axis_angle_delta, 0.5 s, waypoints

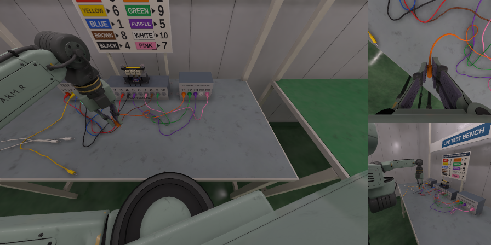R 589 138 166, -1 0 -100, 51 -86 0, 11. Base. Head -18 52. Camera 228 -23 529, 59 -19 -79, -31 -95 0

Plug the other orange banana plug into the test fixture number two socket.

position: 7.7 2.1 0.7; rotation: 0.01 -0.01 1.00 51.7; gripper: 0.0
base: 0.0 0.0 0.0
